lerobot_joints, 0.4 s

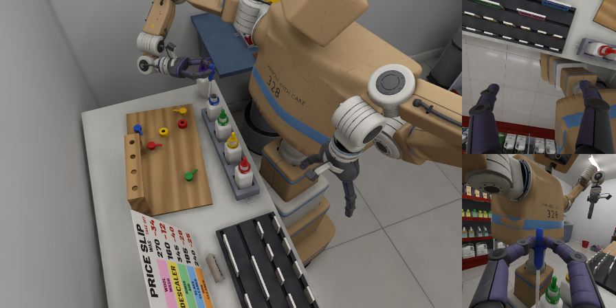R joints 107 69 -146 103 -17 100 118, 184 -283 1140, -57 80 19, 82 57 6, 7, tips 0 -12 146, 0 12 146. L joints 161 44 -110 138 -74 56 -87, 220 268 1206, 0 0 -100, 0 -100 0, 126, tips 0 75 146, 0 -74 147. Torso joints 564. Base. Camera 608 443 1876, -32 -46 -83, -82 57 0
{"right_j1.pos": 107.0, "right_j2.pos": 68.7, "right_j3.pos": -146.5, "right_j4.pos": 102.6, "right_j5.pos": -17.4, "right_j6.pos": 100.1, "right_j7.pos": 117.9, "right_grip.pos": 6, "right_thumb_x.pos": 0.0, "right_thumb_y.pos": -11.8, "right_thumb_z.pos": 145.7, "right_index_x.pos": 0.0, "right_index_y.pos": 11.9, "right_index_z.pos": 146.3, "left_j1.pos": 161.4, "left_j2.pos": 44.5, "left_j3.pos": -109.7, "left_j4.pos": 137.7, "left_j5.pos": -73.7, "left_j6.pos": 56.3, "left_j7.pos": -87.2, "left_grip.pos": 100, "left_thumb_x.pos": 0.0, "left_thumb_y.pos": 74.6, "left_thumb_z.pos": 146.0, "left_index_x.pos": 0.0, "left_index_y.pos": -74.0, "left_index_z.pos": 146.6, "t1.pos": 563.6, "forward.pos": 0.0, "left.pos": 0.0, "turn_left.pos": 0.0}

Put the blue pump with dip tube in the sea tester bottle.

{"right_j1.pos": 98.1, "right_j2.pos": 73.4, "right_j3.pos": -144.7, "right_j4.pos": 100.3, "right_j5.pos": 4.0, "right_j6.pos": 105.1, "right_j7.pos": 138.6, "right_grip.pos": 0, "right_thumb_x.pos": 0.0, "right_thumb_y.pos": -6.1, "right_thumb_z.pos": 143.4, "right_index_x.pos": 0.0, "right_index_y.pos": 1.7, "right_index_z.pos": 142.0, "left_j1.pos": 161.2, "left_j2.pos": 44.5, "left_j3.pos": -109.7, "left_j4.pos": 137.8, "left_j5.pos": -73.7, "left_j6.pos": 56.1, "left_j7.pos": -87.2, "left_grip.pos": 100, "left_thumb_x.pos": 0.0, "left_thumb_y.pos": 74.6, "left_thumb_z.pos": 146.0, "left_index_x.pos": 0.0, "left_index_y.pos": -74.0, "left_index_z.pos": 146.6, "t1.pos": 564.4, "forward.pos": 0.3, "left.pos": -0.1, "turn_left.pos": 0.0}
